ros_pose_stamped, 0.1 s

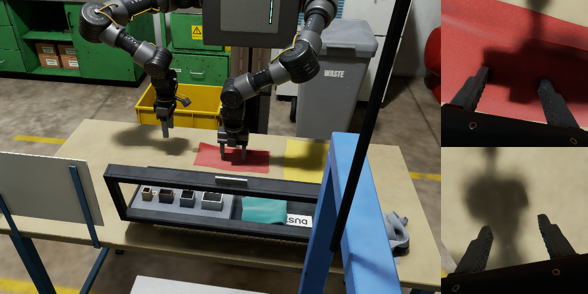R 375 -275 94, 5 0 -100, 100 -2 5, 60. L 406 -23 14, 0 1 -100, 3 100 1, 66. Base. Camera 1513 84 884, -80 -11 -60, -14 99 0
right_pose: {position: {x: 0.3750, y: -0.2753, z: 0.0941}, orientation: {x: 0.713, y: 0.701, z: 0.019, w: 0.019}}
right_gripper: {position: 0.0601}
left_pose: {position: {x: 0.4058, y: -0.0228, z: 0.0137}, orientation: {x: 0.017, y: 1.000, z: 0.003, w: 0.001}}
left_gripper: {position: 0.0664}
base: {forward: 0.0000, left: 0.0000, turn_left: 0.000}

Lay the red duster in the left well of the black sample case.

right_pose: {position: {x: 0.3750, y: -0.2755, z: 0.0940}, orientation: {x: 0.713, y: 0.701, z: 0.019, w: 0.019}}
left_pose: {position: {x: 0.4054, y: -0.0225, z: 0.0105}, orientation: {x: 0.017, y: 1.000, z: 0.003, w: 0.001}}
left_gripper: {position: 0.0665}
